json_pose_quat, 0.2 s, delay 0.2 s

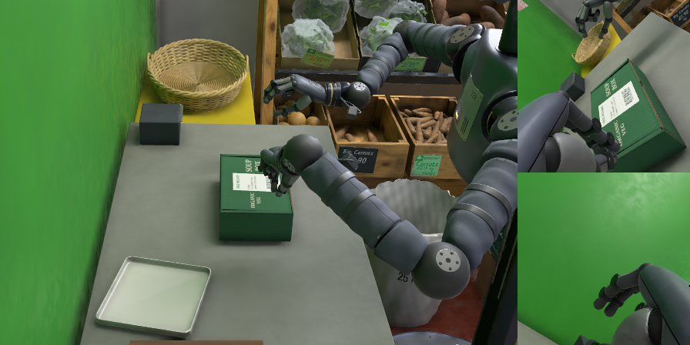R 545 -229 184, 82 11 -56, 55 8 83, 34, tips 15 23 125, 24 71 126, 6 71 125, -10 40 66, -21 39 60. L 520 157 178, 17 -19 -97, -15 96 -22, 0, tips 15 -41 124, 24 -51 126, 5 -52 126, -10 -41 61, -22 -40 55. Base. Camera 545 1364 954, 1 -85 -52, -100 -5 5
{"right": {"position": [0.545, -0.229, 0.184], "rotation": [0.309, 0.579, 0.666, 0.354], "gripper": 0.034, "thumb": [0.015, 0.023, 0.125], "index": [0.024, 0.071, 0.126], "middle": [0.006, 0.071, 0.125], "ring": [-0.010, 0.040, 0.066], "little": [-0.021, 0.039, 0.060]}, "left": {"position": [0.520, 0.157, 0.178], "rotation": [0.078, -0.086, 0.988, -0.103], "gripper": 0.000, "thumb": [0.015, -0.041, 0.124], "index": [0.024, -0.051, 0.126], "middle": [0.005, -0.052, 0.126], "ring": [-0.010, -0.041, 0.061], "little": [-0.022, -0.040, 0.055]}, "base": [0.000, 0.000, 0.000]}

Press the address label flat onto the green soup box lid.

{"right": {"position": [0.533, -0.256, 0.200], "gripper": 0.052, "thumb": [0.015, 0.014, 0.124], "index": [0.024, 0.080, 0.126], "middle": [0.006, 0.080, 0.125], "little": [-0.021, 0.039, 0.059]}, "left": {"position": [0.504, 0.182, 0.194], "gripper": 0.053, "thumb": [0.015, -0.012, 0.124], "index": [0.025, -0.081, 0.125], "middle": [0.006, -0.081, 0.126], "ring": [-0.010, -0.041, 0.064], "little": [-0.022, -0.040, 0.059]}}
